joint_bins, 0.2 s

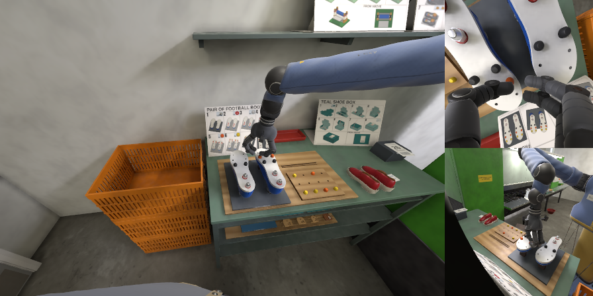R joints 113 16 -110 104 -67 18 91, 714 73 146, 0 8 -100, 3 100 8, 16, tips 0 -20 158, 15 19 160, -15 18 159. Torso joints 663. Base. Camera 136 28 639, 72 29 -64, 37 -93 0

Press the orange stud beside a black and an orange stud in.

125 128 127 128 130 125 128 27 128 128 128 128 128 128 128 128 128 128 128 128 128
